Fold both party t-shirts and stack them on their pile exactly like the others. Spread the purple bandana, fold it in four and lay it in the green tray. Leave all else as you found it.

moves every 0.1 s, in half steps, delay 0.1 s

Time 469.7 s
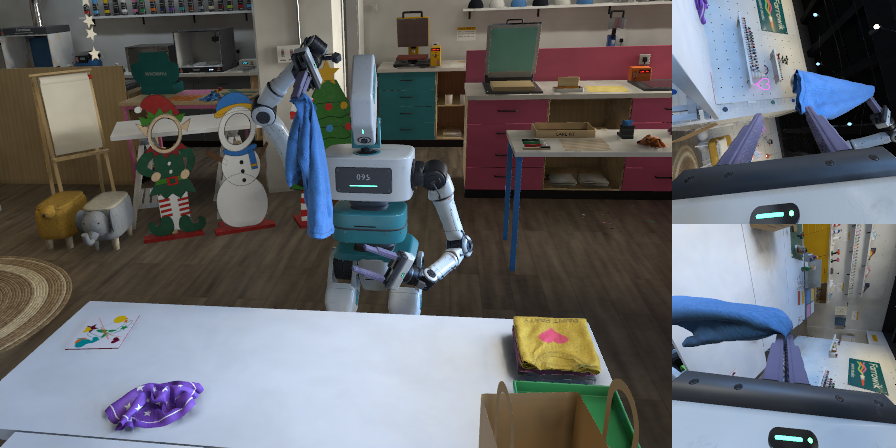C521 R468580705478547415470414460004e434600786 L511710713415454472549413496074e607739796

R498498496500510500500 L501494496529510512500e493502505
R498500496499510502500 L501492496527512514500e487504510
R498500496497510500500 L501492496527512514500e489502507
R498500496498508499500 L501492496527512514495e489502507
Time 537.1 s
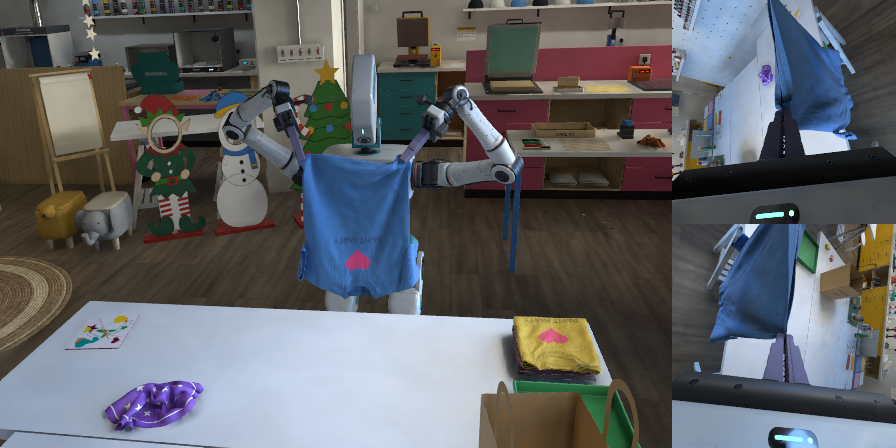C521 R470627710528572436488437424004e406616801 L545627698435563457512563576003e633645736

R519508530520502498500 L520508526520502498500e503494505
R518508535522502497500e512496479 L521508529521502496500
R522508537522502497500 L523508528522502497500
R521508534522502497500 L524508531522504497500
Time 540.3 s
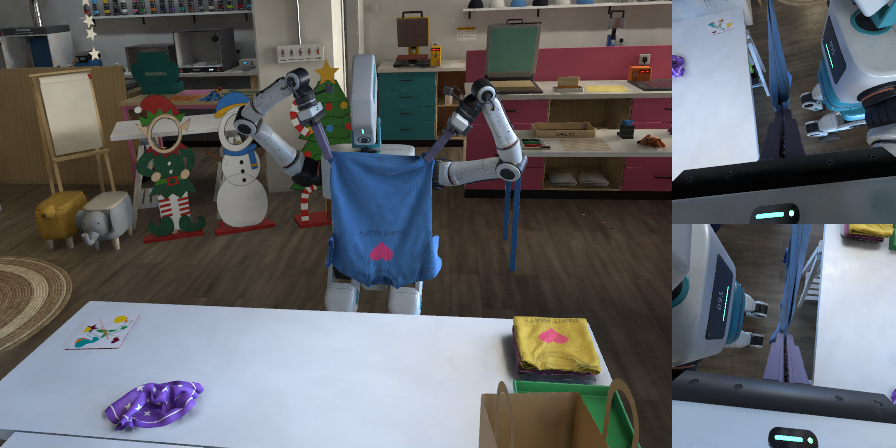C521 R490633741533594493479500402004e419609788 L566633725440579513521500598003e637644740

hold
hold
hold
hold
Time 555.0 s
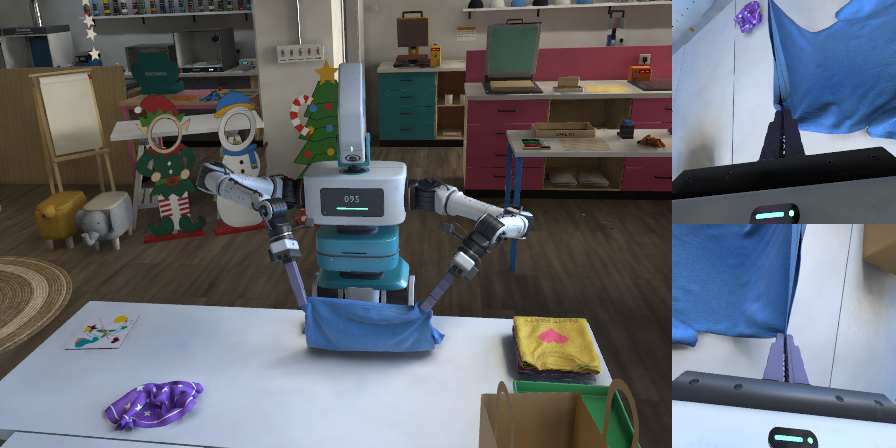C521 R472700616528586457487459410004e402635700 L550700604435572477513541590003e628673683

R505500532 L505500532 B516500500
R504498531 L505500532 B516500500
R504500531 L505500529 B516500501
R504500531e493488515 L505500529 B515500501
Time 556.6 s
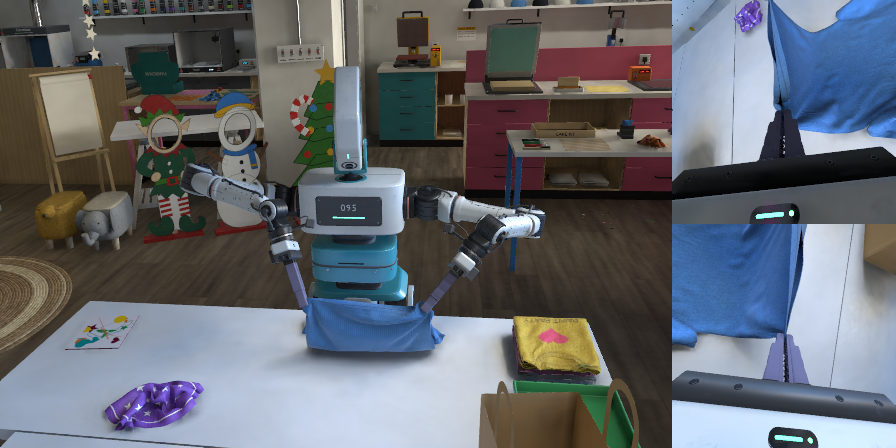C521 R473700615528586457487459410004e393631688 L550700604435572477513541590003e636671679

hold
hold
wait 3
R499504492 L499504492
R496510482 L496510482
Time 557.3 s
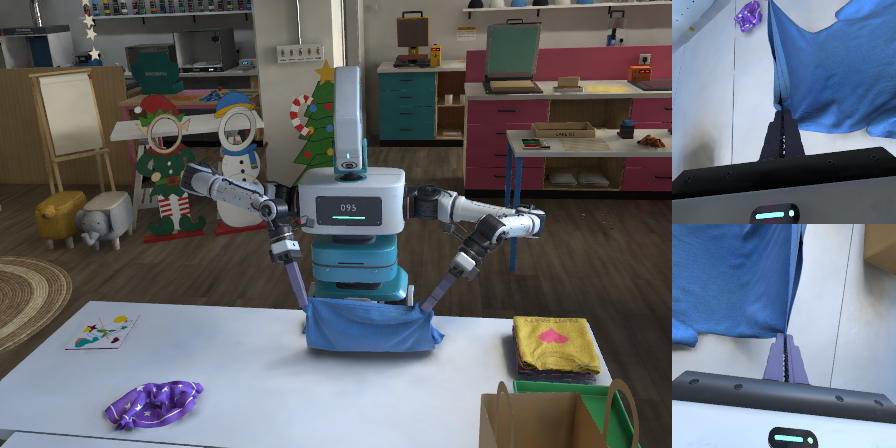C521 R473700615528586457487459410004e393631688 L550700604435572477513541590003e636671679

R494518472 L495518471501500498500
R493522464503500500500 L494522462
R492526458 L493526457501498498500
R492528455503502500500 L493528454502498497500
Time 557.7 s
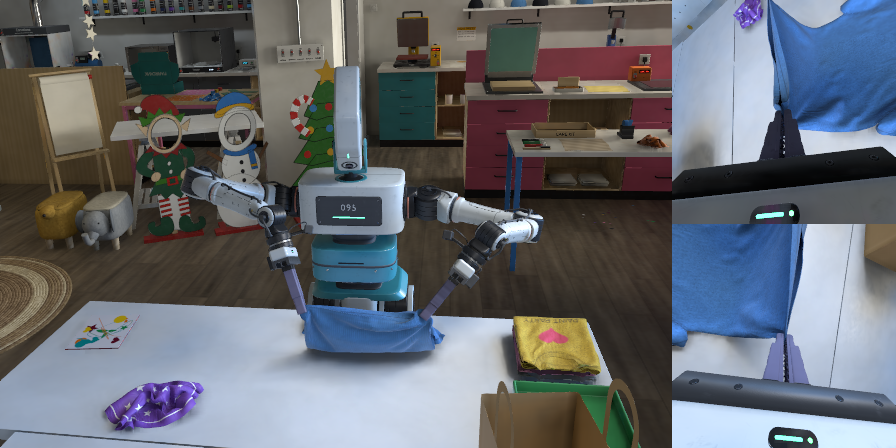C521 R472704610529586458487460409004e395634685 L549703598435573478514540591003e633673674

R491530453 L494530452
R491530453e517516475 L494532452500500497500
R493532454501500498500e516518477 L494534452501498496500
R493532454503500500500e518522474 L494532452502498497500
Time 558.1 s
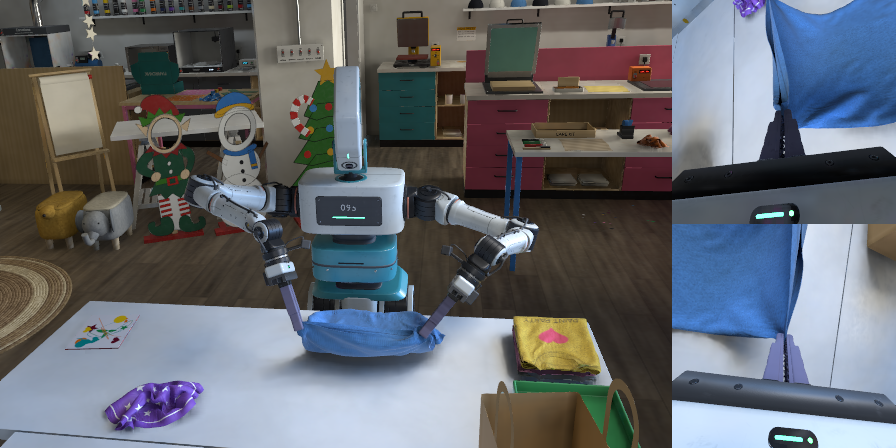C521 R470710599528587459487462409004e398638679 L547710588436574479514538591003e627676666

R492534455e519526472 L493534454
R492534455e520526475 L495536455
R493536457501502498500e524526473 L495536455501498498500
R493536457503502500500 L493536457503500500500
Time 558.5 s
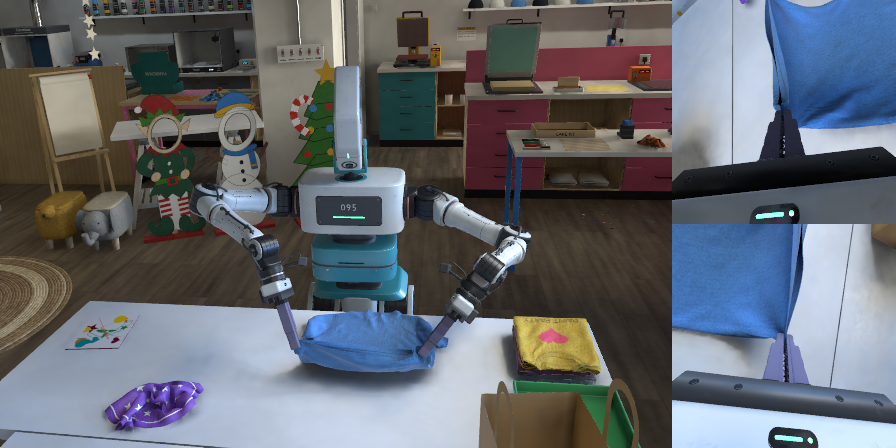C521 R468718589529588461487463408004e402644673 L546718578437575480514537592003e619679659

R493536457503500500500 L493536457503500500500
R495538458 L495538458
R495540458 L495538458
R494538459500500500500 L495540461
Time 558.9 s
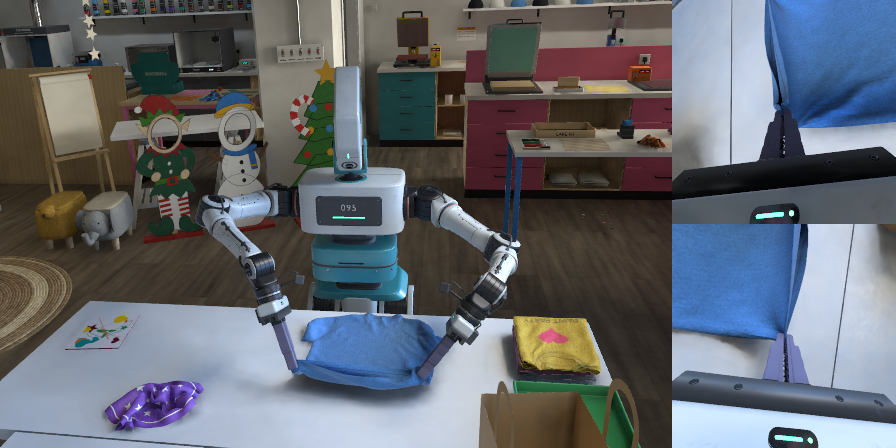C521 R467726580529588463486466407004e408651667 L544726568438576482514534593003e609682652

R494536465 L496538464
R496534469 L497534468
R497526475 L497524475
R497520485 L498518483
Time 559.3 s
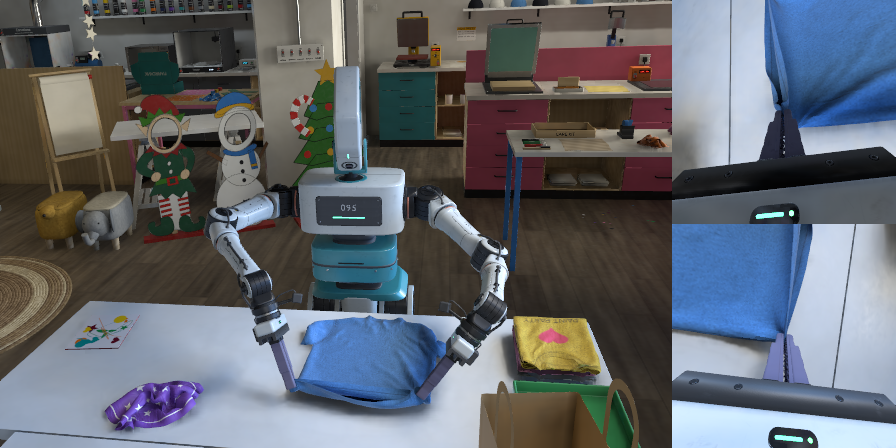C521 R466735572529589464486466407004e413659662 L543735560438576482514534593003e599684646

R498510493 L500510490
hold
hold
hold
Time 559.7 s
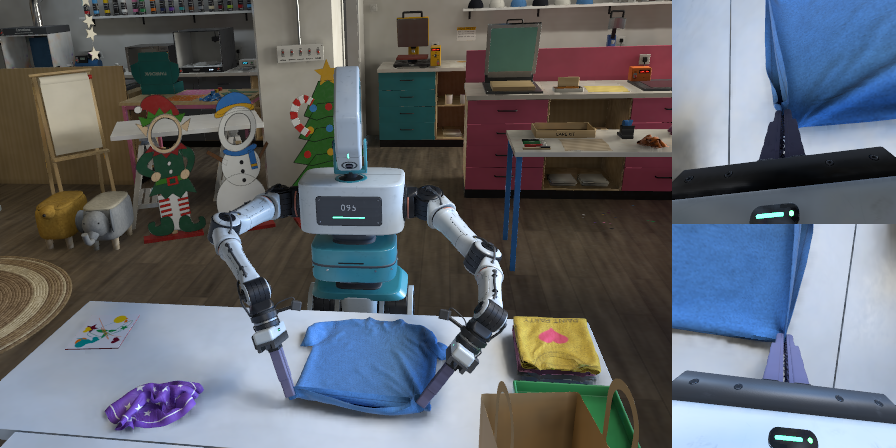C521 R465737570529588464486466407004e415662661 L543737558438576481514535593003e596684645

hold
hold
hold
hold
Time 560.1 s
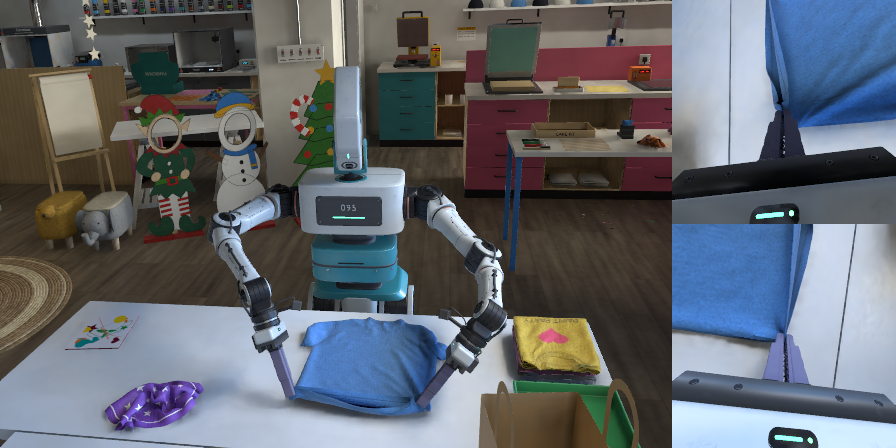C521 R465737570529588463486466407004e415662661 L543737558438576481514535593003e596684645

hold
hold
hold
R500500500500500500527 L500500500502500501527
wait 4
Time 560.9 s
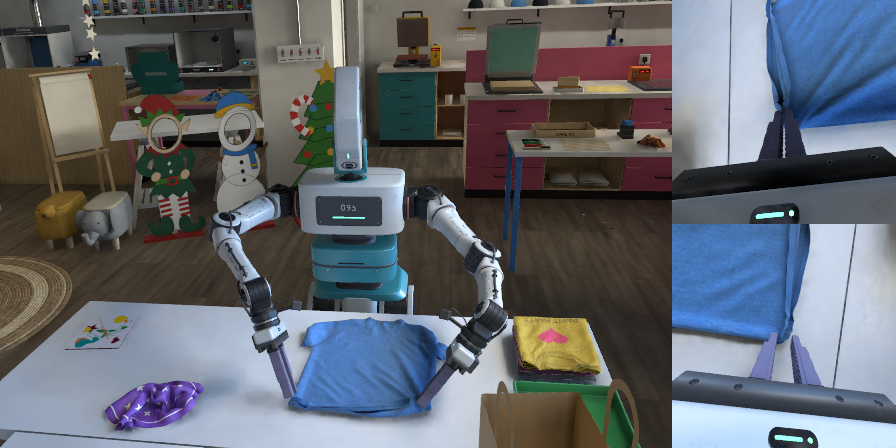C521 R465737570529588463486466407031e415662661 L543737558437576482514534593015e595684645

hold
hold
hold
hold
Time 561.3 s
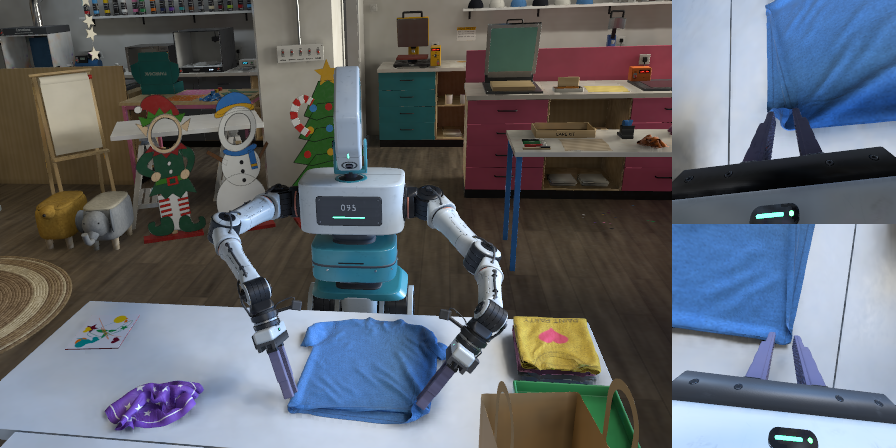C521 R465737570529588463486466407031e415662661 L543737558437576482514534593030e595684645

hold
R498502496500500500505 L500502497498500499505
R497506490497500500500 L499506492497500498500
R498510483496500499514 L498510483495498496514
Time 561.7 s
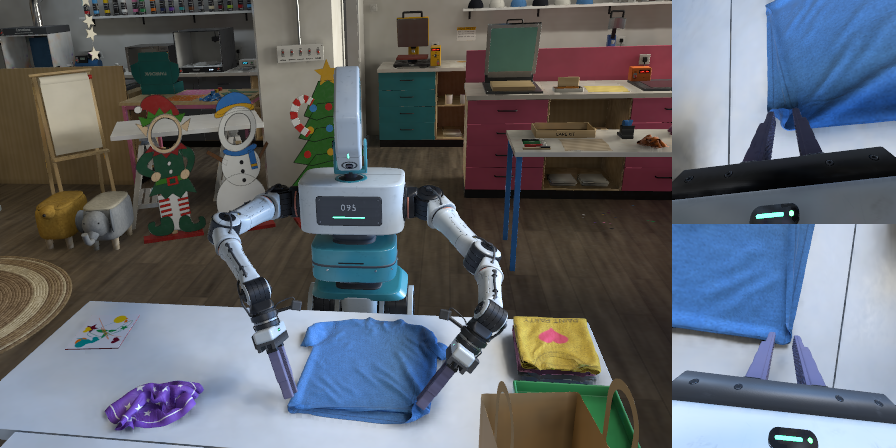C521 R465737569529588463486466407031e415662661 L543737558438576481514534593030e595684645

R497510475494500501500 L497510475494498495500
R494506465493500502500 L496508466492498497500
R494504459490500503500e527510488 L495502458490498500500
R494496459489500501500 L495494458490500500500
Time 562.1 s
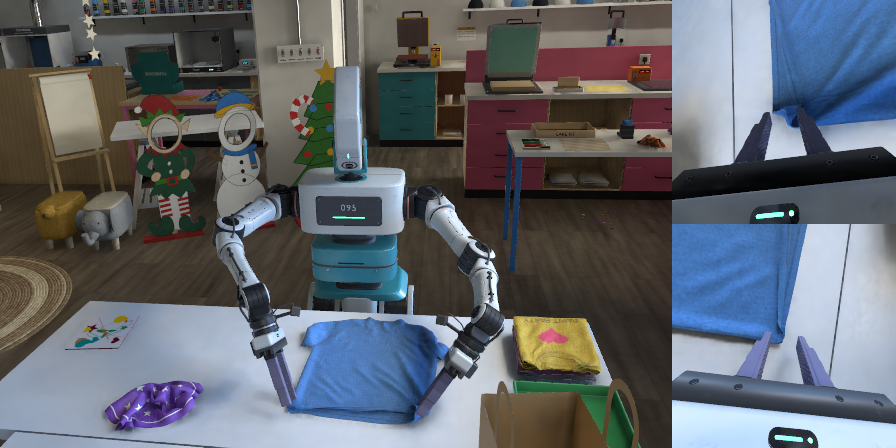C521 R464739564529587460487462408045e419665660 L542739552440577477514538591044e589683642

R494480465489500501500 L495484468492500501500
R496470476492502501500 L496470476492500501500
R499462489493502502500 L501462486493500499500
R501458496496498502500 L501458493494500498500
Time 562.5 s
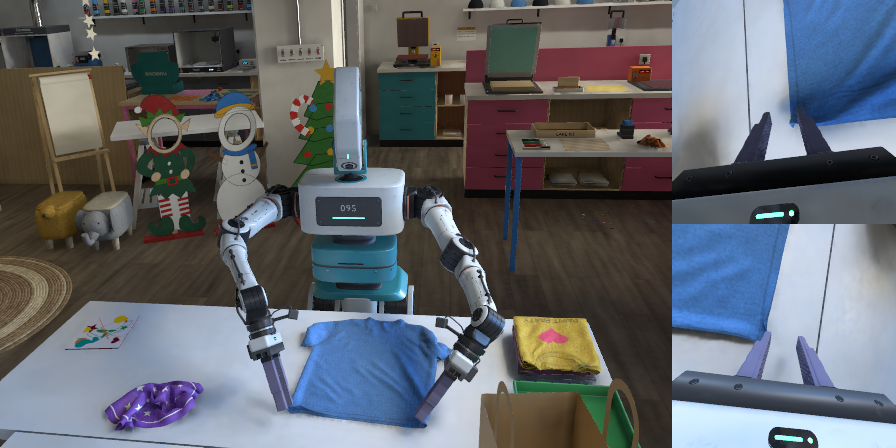C521 R463736557528584454487456411045e422665659 L541736545439574472514545588044e578678639

R497458500499496502500 L503460500495502496500
R496458505501496506500 L500458503495504493500e533484506
R496460512502496507500 L498458506495504491500
R498460516502496507500 L497462513496504489500
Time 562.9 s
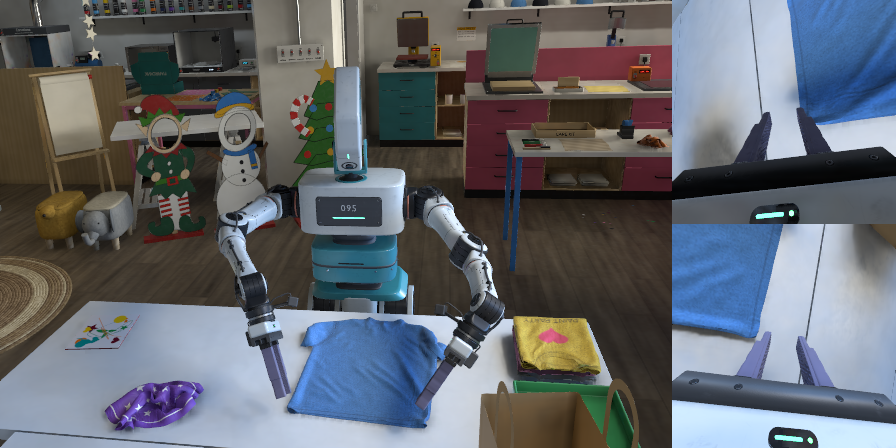C521 R462727557526584453490454412045e421660659 L541726544441575470517548586044e585676640

R496464522503494505500 L496464515496506489500
R496466525503494505500 L495464516495506491500
R493466528502496507500e484466510 L494468518496506492500
R494470531504496508500e486462515 L494472521496504492500
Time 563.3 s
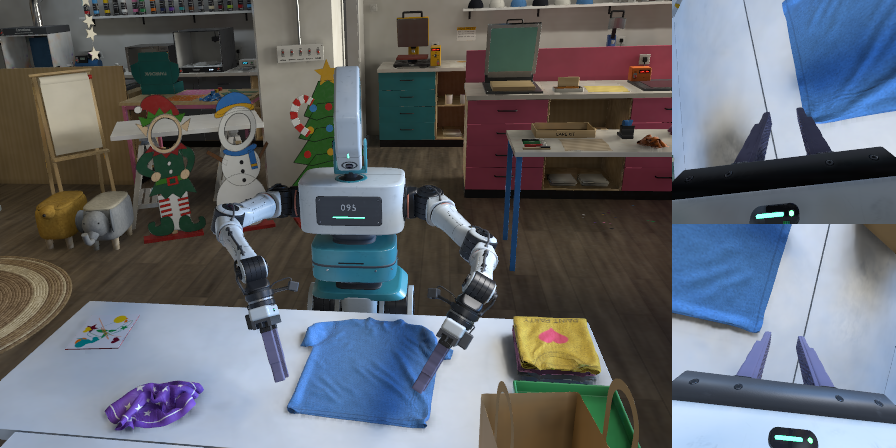C521 R462718561524586455495455411045e418654661 L540718548446578469524550584044e592673642

R493472532503496505500 L493472522496504492500
R493476535503494505500 L492474524496504492500
R492478537503494505500 L490476525496506492500
R493480538503496505500 L490480525498506493500
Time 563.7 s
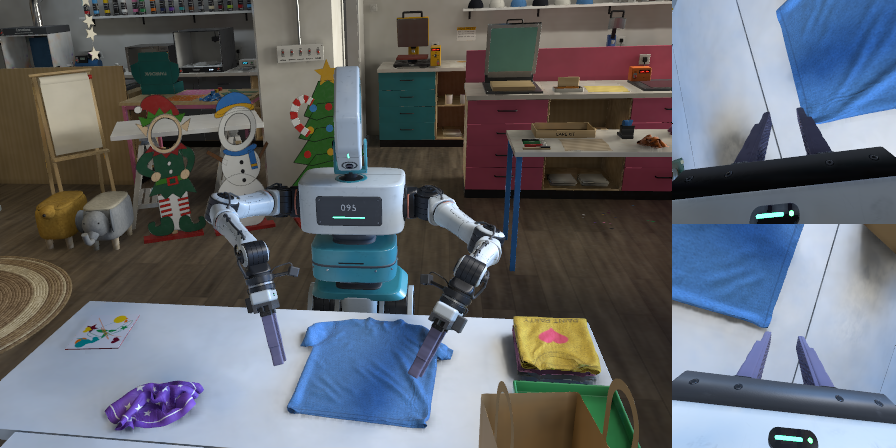C521 R460712568521588458501457410045e414647664 L539712552450581468530551581044e598671644

R492482539 L492482527498504493500
R492482539502496504497 L491482528498504493500
R492484539503496505497 L491484528498504493500
R494486541503496505500e481478521 L491486528498504493500
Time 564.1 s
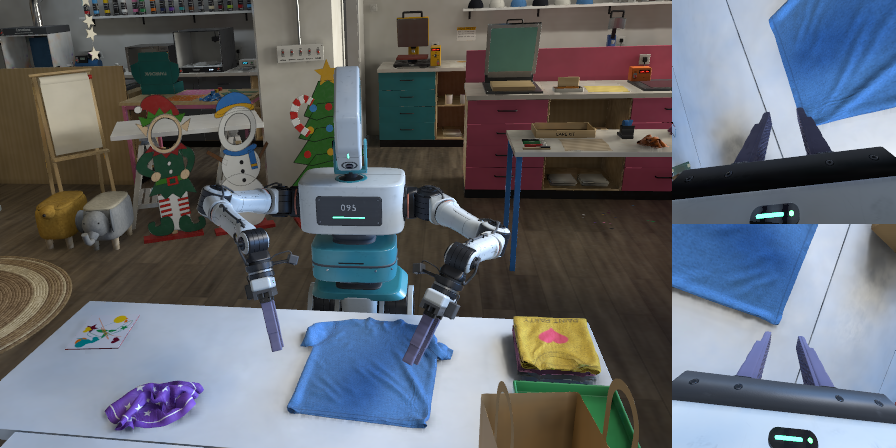C521 R458708577519590460505458409045e408642669 L537708558454583467535551579044e602669645

R494488541502496504500e480478522 L491488528498502493500
R492488542503496502500e479482524 L491488528497502495500
R492490542503498502500 L489490530498504496500
R492492539502498504500 L492492529499504494500e514488508
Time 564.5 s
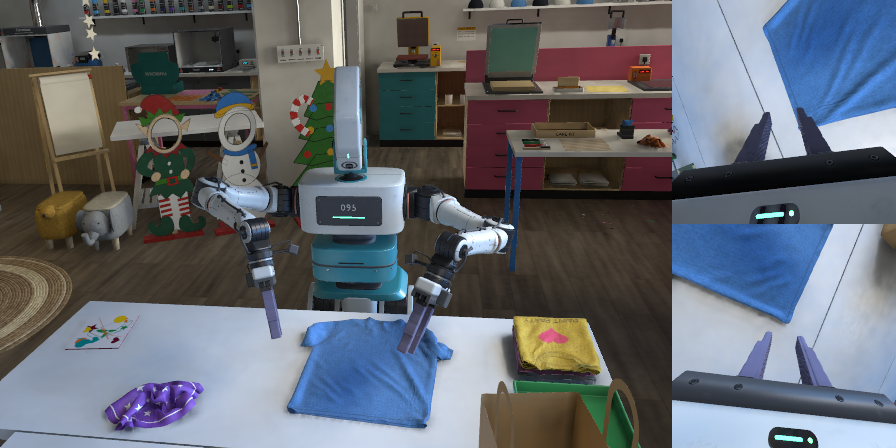C521 R457705586518591462509460409042e403638674 L534705565457584466539551577044e605668647

R493494538502496504500 L492492527499504494500
R495494532 L493494522498502496500
R496496522502498501500 L495496516
R497498513 L497498510498502499500
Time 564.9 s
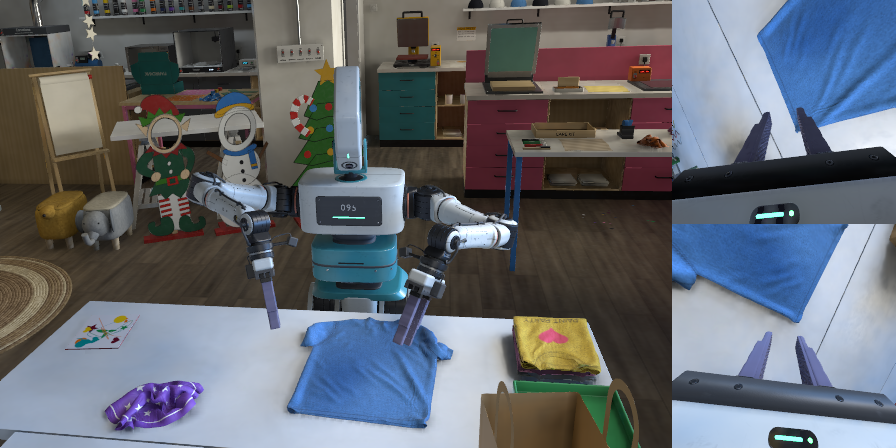C521 R456703594516591463511461409042e399636679 L533703571460585466543550575044e608666648

R499500507502500501500
L499500502
hold
hold
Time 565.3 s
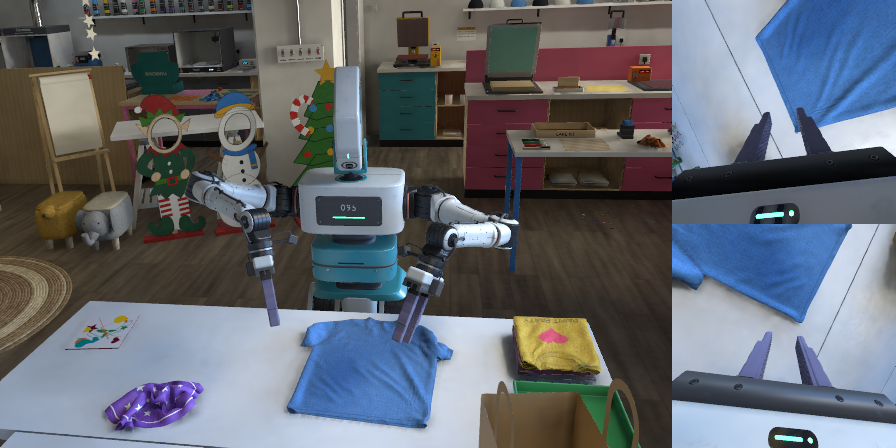C521 R455703596515592464512462408042e398635680 L533703572460585465544551574044e608666649

R500504513501500498503 L490502500500504497500
R502510527504502495504 L480504500497508495500
R502516542505502494500 L467506500492512491500
R502522555508504493503e476502524 L459508501490516487500
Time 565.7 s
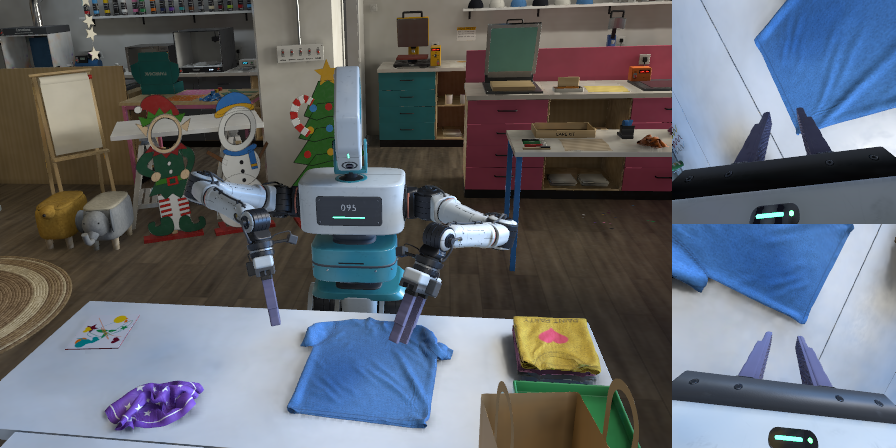C521 R455704599517592465511463408046e397636681 L530703572461585466547551572044e607665648

R505526565509504492500e472504529 L448510502488518486500
R506528571510504490503e468510531 L446510501487520485500
R503528574510504490500e466514534 L444510500487522485500
R505528575510504490500e468514534 L444510500487522485500
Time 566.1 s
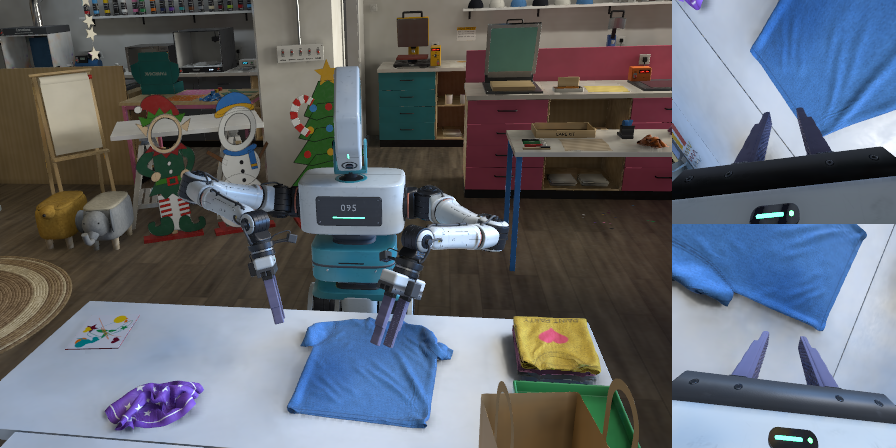C521 R457709613521593470505468406052e390637687 L520705573465586463562551560044e599665644

R506528573510504490500e470514535 L443510501485522486500
R506528573510504490505 L443510501485520486500
R505528575510506490500 L443510501487520485500
R503528574510506490500 L443510501487522485500
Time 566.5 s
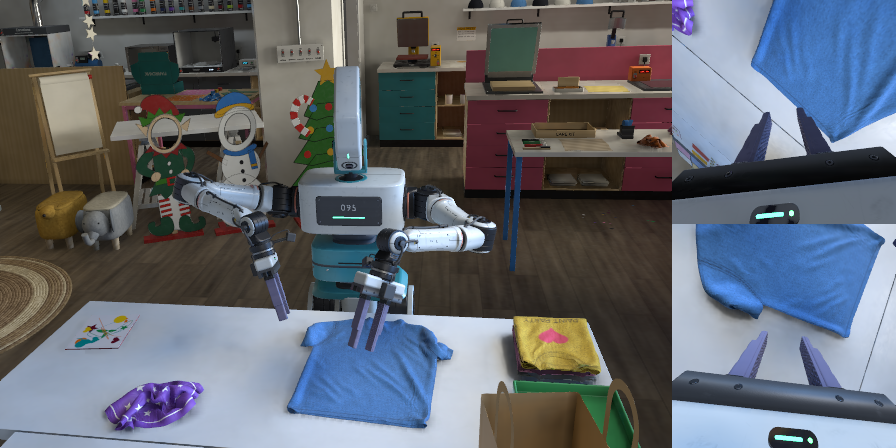C521 R458715629528593475500474403057e384641695 L507708573468586460576548543044e590664640

R504526566510504490500 L449510501488520486500
R504522559509502492504 L456508501489518489500
R503518545508502493500e486510525 L466506501490514490500
R503512532 L474504500492508494500
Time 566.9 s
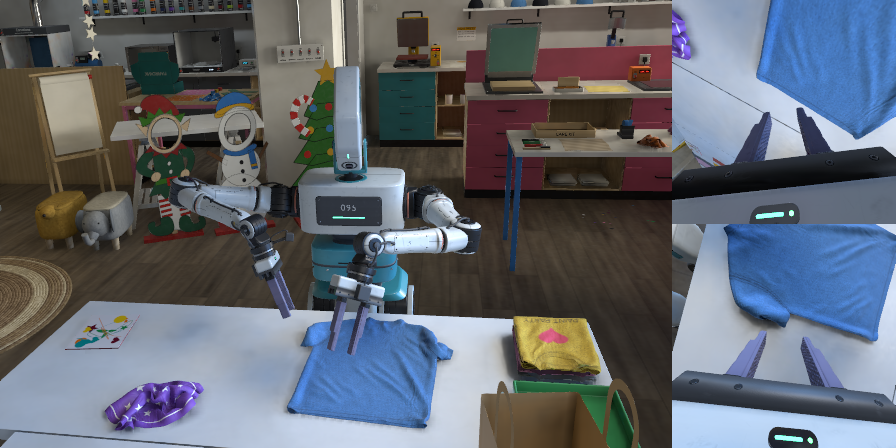C521 R459721644533592480495481402061e378646704 L496710573472585456587542526044e580663638

R502506517 L486502499497504498500
R501502506501500498500
hold
hold
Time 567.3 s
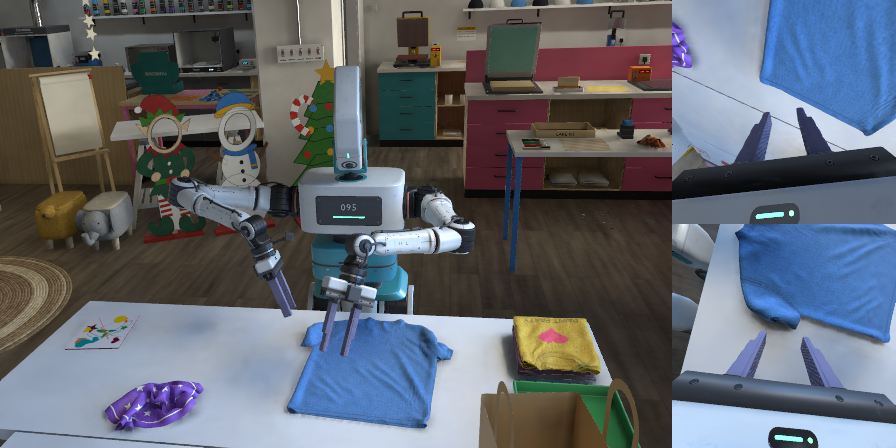C521 R459723649535592481494483402061e377647706 L492710573472585455589540521044e577663638

R500500500500494503500 L497500500498502499500
R499500502499488504496 L492502501498502496500
R499500504496484505500 L484502500498504493500
R498502506494478508493 L480504500496504492500
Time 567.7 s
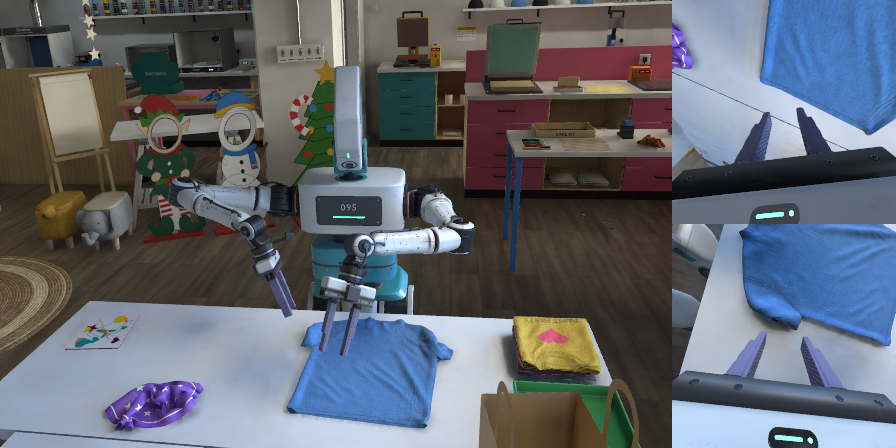C521 R459723649535592483498483402061e377647705 L491711573473585455590539520044e576663638

R499502507493472509500 L477508500496504492500
R499502507494470511500 L476510502495506491500
R499502507495470509500 L474512500495506491500
R499502507495470509495 L474514500496506489500
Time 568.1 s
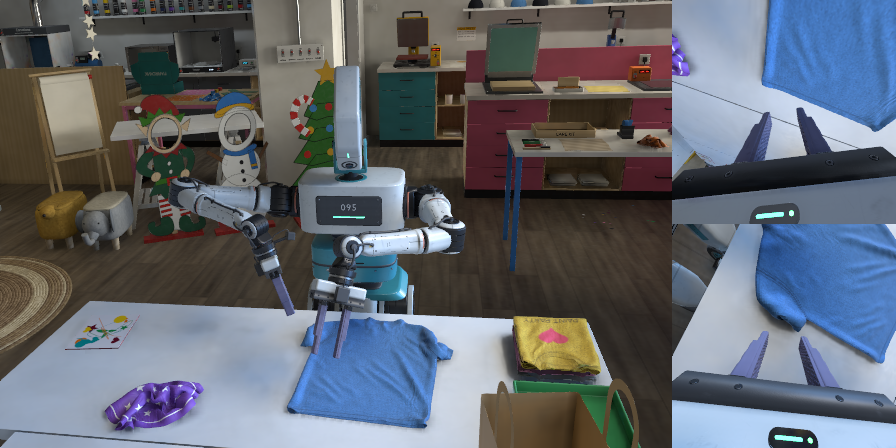C521 R459723651532594485519479404054e378646704 L486712573477585453593534516044e570662637

R499504507493470509500e506492492 L477516500496506489500
R499506507493470509497 L477516500495506491500e469494501
R501504506494470511500 L477518500495506491500
R501504506494470511497 L477518500496506489500
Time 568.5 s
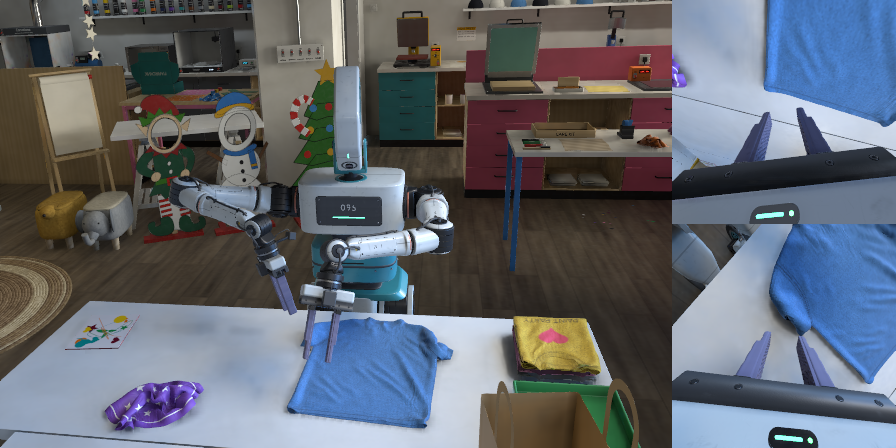C521 R459724652528595488542476412046e379645702 L481716573482585451596527510044e562662637

R501506506493470509500 L477520500496508489500
R499506507494470508497 L478522498495506491500
R499506507495470509500 L480522497495506491500
R499508504494470511497e511490486 L480522500496506489500
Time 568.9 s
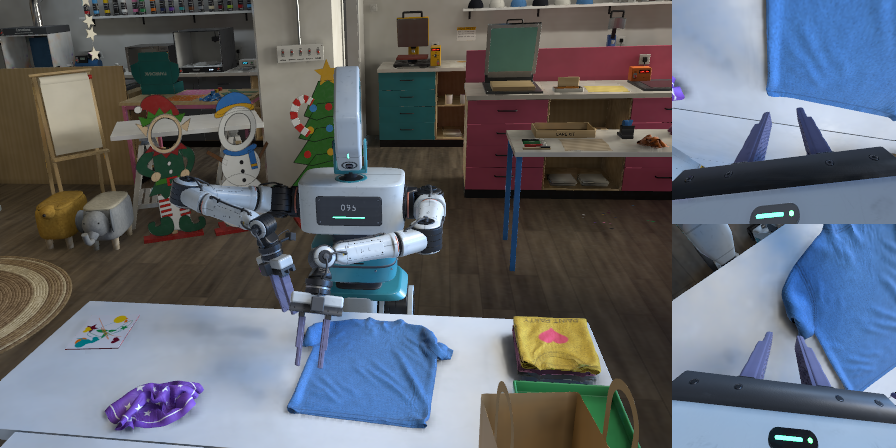C521 R459725654523597489563476426040e380645699 L476720573486585448598519504044e554663638

R499508504493470509500e511490489 L480524500496506489500
R499508504493470509500 L478524498495506491500
R501508506495470509500 L480524497495506491500
R503510505495468509500 L481526498496508489500
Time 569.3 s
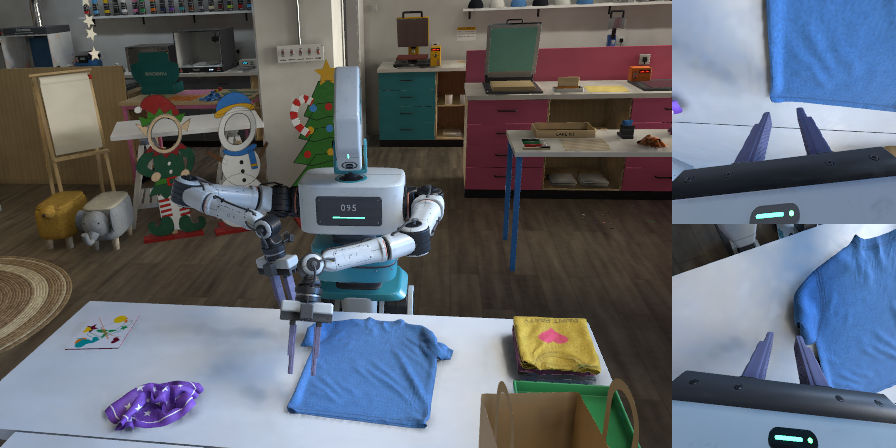C521 R459727655518598489580479444037e382643697 L471725573490584446599511499044e547665640

R509520502495468509500 L480528497495508486500
R518530499497470508497 L478532498495508486500
R525536497498470506500 L481536498495508486500
R529540495498470506500 L490538497497508485500
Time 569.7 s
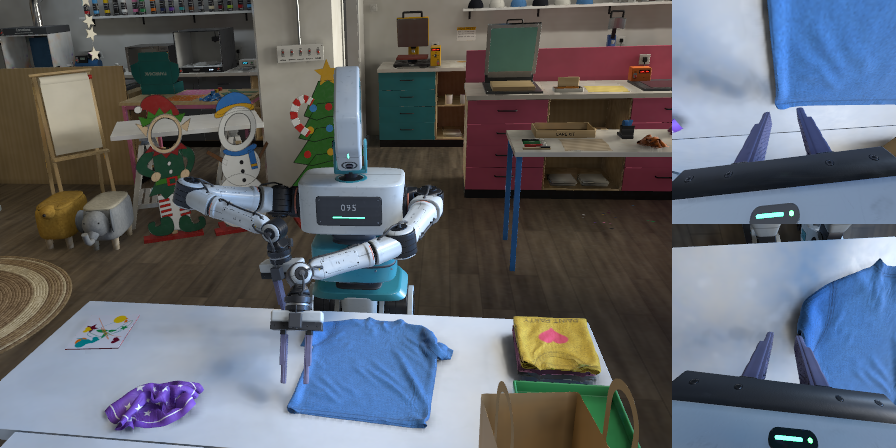C521 R461731655514599490592483466037e386643691 L467732573495583444600501493044e538668643

R529540495498482503500e533504457 L494536498497506490500
R525538497500494500500 L497534500
R520528498 L500524500
R514520498 L500518500
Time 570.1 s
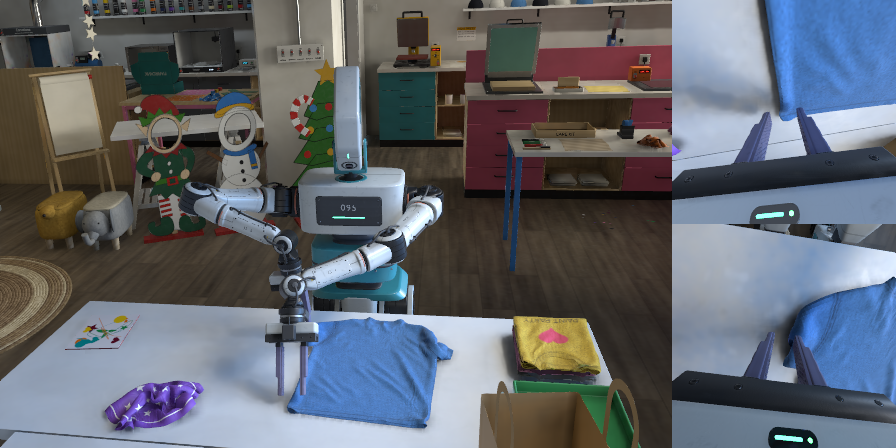C521 R467740654512599492597486480034e392645681 L465740572499582442599494489044e532673646

R507510501
R503504500 L500502500
R500500500
hold
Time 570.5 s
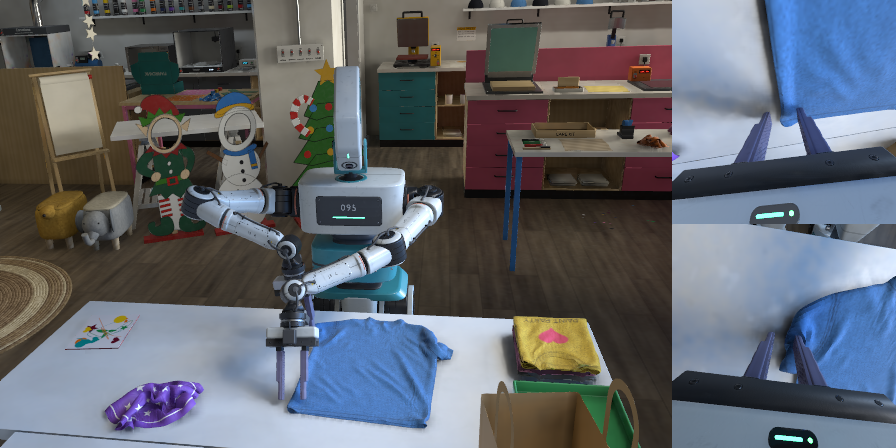C521 R469743654513599492597486480034e394646679 L465742572498582442599494489044e531674646

hold
R500502500 L500502500
L501502498
R500502500 L500502497
R500502500 L500502497
hold
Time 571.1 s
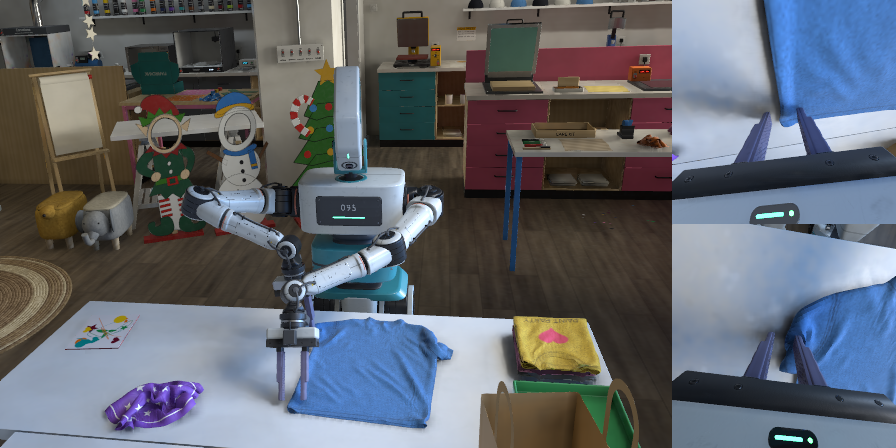C521 R469743654513599492597486480034e394647679 L465742572498582442599494489044e531674646

R500502500 L500502500
R500502500 L500504500
R501502498500500500497 L500502500500500500493
R501502498 L501500498
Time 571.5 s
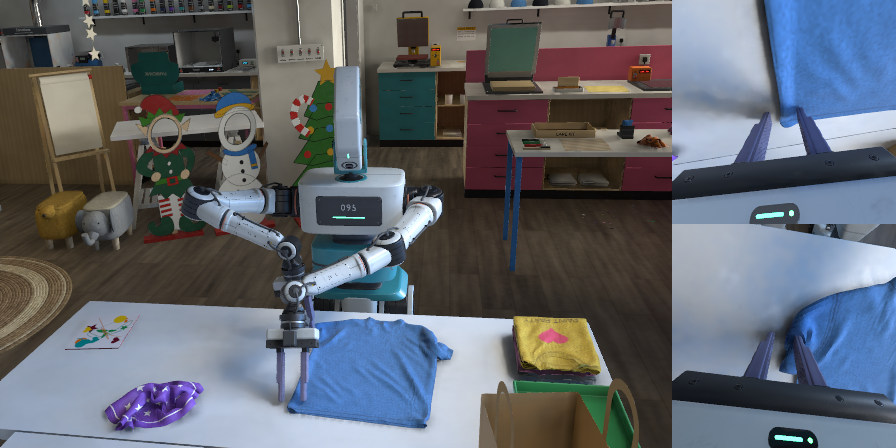C521 R469743654513599492597486480034e394647679 L465743572498582442599494489044e531675646

R503502500 L504500498500500500488
R503502500
R503500500 L506500499500500500483
R503500500500500500493 L506502499
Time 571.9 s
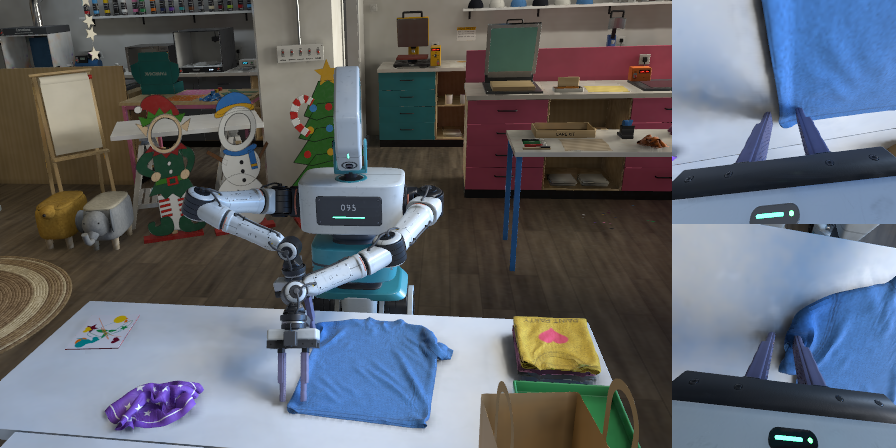C521 R470744654513599492597486480031e395647678 L466743571498582442599494489032e532675646

R503500500500500500490 L505502497500500500495
R503500500 L504504498
R503502500500500500496 L504506498500500500495
R504502498 L505506497
